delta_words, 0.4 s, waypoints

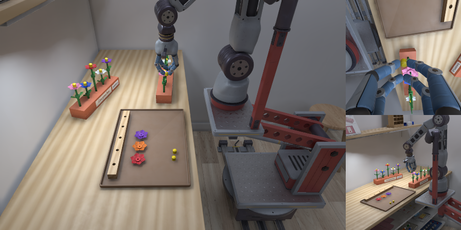R -20 466 947, 2 99 17, -100 0 9, 11, tips 18 -13 147, 18 14 147, -18 6 146, -18 -7 146. Base. Camera 658, 1 60 80, 100 -1 0

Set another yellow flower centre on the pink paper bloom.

R left 10 up 10 away 54 tipaway 1 ccw 2 close 11t500505498i500494498m500495498r500505498 B500500500
